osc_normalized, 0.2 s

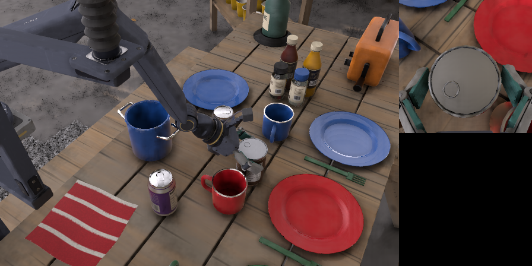R 481 -506 835, 46 -62 -64, -80 -60 0, 92. Camera -117 -723 1531, 60 39 -70, 53 -85 -2

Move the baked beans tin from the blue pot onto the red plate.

[0.000, 0.000, 0.000, 0.000, 0.000, 0.000, -0.09]
